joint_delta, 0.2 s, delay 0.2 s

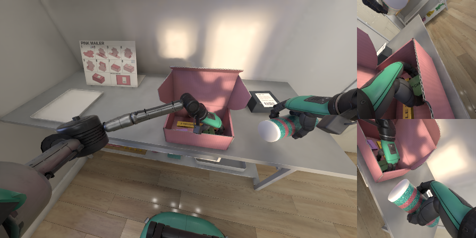R joints 55 87 -41 134 69 -64 19, 450 -271 961, 10 -17 -98, 89 46 1, 59, tips 15 10 124, 24 84 125, 6 85 125, -10 43 56, -22 42 51. L joints 69 24 -74 89 72 -56 -21, 504 -61 798, 6 1 -100, -21 98 0, 58, tips 14 -8 124, 23 -79 125, 6 -82 125, -10 -42 56, -22 -41 51. Torso joints 215. Base. Head 10 38. Camera 153 15 1264, 67 14 -73, 17 -98 -3

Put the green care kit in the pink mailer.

R501500501500501499500485t501523497i500488499m500489498r500500500l500500500 L501499498500497497503524t501507500i500477500m500489500r500502506l501502505 B500500500
